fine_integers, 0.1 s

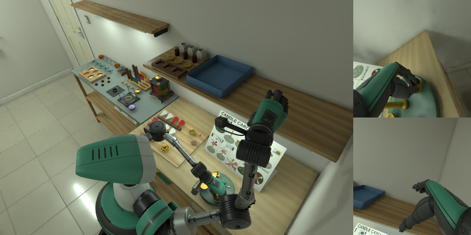R 465 -303 676, 63 44 -64, 73 -4 68, 96, tips 15 -12 123, 21 106 124, 4 106 125, -13 107 122, -28 104 102. L 385 -234 55, 5 2 -100, -38 92 0, 4, tips 16 -38 125, 23 -56 126, 7 -56 125, -10 -40 66, -21 -39 60. Base. Camera -23 -514 1133, 43 58 -70, 75 -66 -9
46463,-30275,67649,17531,20186,12180,9600,1496,-1204,12306,2111,10569,12422,395,10637,12531,-1254,10672,12161,-2815,10438,10222,38526,-23383,5478,-6001,30313,143,352,1570,-3758,12460,2333,-5646,12574,659,-5575,12470,-966,-4018,6573,-2135,-3921,5959,0,0,0

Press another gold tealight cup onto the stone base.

46503,-30288,67624,17537,20186,12177,9600,1492,-1200,12307,2112,10562,12425,393,10631,12533,-1256,10666,12164,-2816,10434,10224,38501,-23390,5337,-6000,30321,163,427,1507,-3737,12406,2324,-5640,12587,707,-5772,12571,-972,-4031,6543,-2097,-3934,5925,1,-4,-3
